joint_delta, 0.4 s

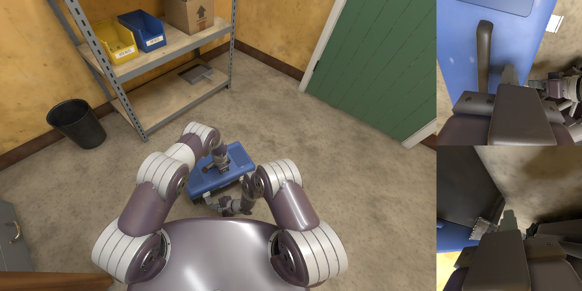R joints -16 87 61 38 125 49 -50, 316 29 76, 19 70 -69, -82 -27 -50, 0. L joints -24 70 25 62 9 20 -47, 469 -9 192, 3 -7 -100, -89 -45 0, 0. Torso joints 223. Camera 12 1 1088, 57 1 -82, 2 -100 0

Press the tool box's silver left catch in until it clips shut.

R446345599562601507420501 L499513505493515485486501 T499
